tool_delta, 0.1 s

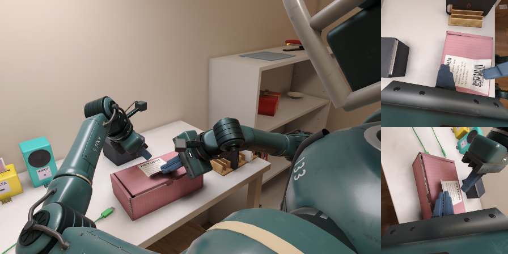R -72 383 574, -74 61 29, -39 -73 56, 0. L -138 383 647, 36 83 43, 57 17 -80, 0. Base. Camera 485, -1 42 91, 100 2 0

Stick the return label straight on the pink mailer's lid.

R500500500500500500512 L499501511500500500501 B500500500
